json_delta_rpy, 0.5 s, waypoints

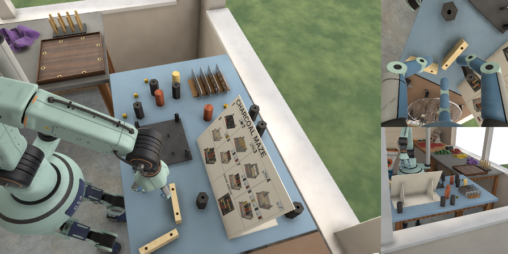R 401 14 195, -1 0 -100, 88 47 -1, 50, tips 0 -33 147, 28 16 146, -29 17 146. Base. Camera 540 -223 932, -8 54 -84, 99 16 1

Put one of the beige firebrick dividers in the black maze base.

{"arm": {"position": {"x": 60.9, "y": 8.8, "z": -77.3}, "rotation": {"roll": -0.2, "pitch": -0.2, "yaw": -6.0}, "thumb": {"thumb_x": 0.0, "thumb_y": 0.2, "thumb_z": -0.3}, "index": {"index_x": 0.6, "index_y": 0.4, "index_z": -0.1}, "middle": {"middle_x": -0.3, "middle_y": 0.2, "middle_z": 0.1}}}
